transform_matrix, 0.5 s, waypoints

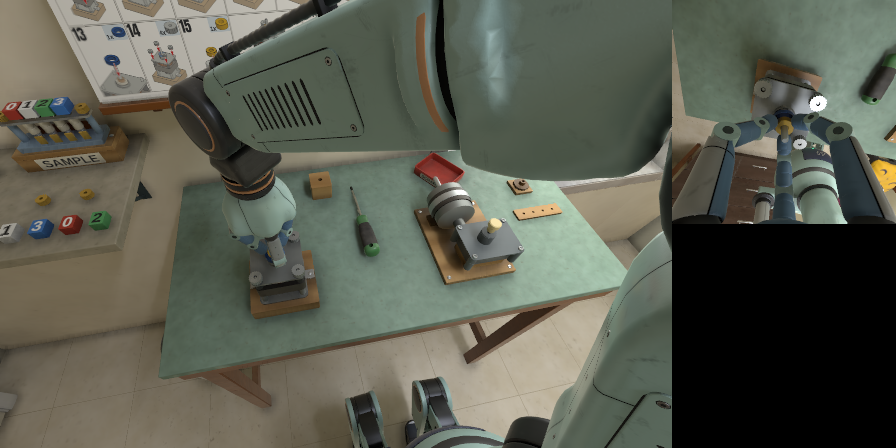R 329 244 146, -1 -1 -100, -26 -96 1, 19, tips 0 -17 147, 16 9 147, -15 9 147. Base. Camera 54 196 571, 57 -12 -81, -20 -98 0
matrix: 0.964 -0.265 -0.006 0.329 -0.265 -0.964 -0.007 0.244 -0.004 0.009 -1.000 0.146; gripper: 0.019; thumb: 0.000 -0.017 0.147; index: 0.016 0.009 0.147; middle: -0.015 0.009 0.147
base: 0.000 0.000 0.000

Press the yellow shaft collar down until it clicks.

matrix: 0.964 -0.265 -0.006 0.329 -0.265 -0.964 -0.007 0.244 -0.004 0.009 -1.000 0.149; gripper: 0.015; thumb: 0.000 -0.016 0.146; index: 0.013 0.008 0.146; middle: -0.012 0.007 0.147
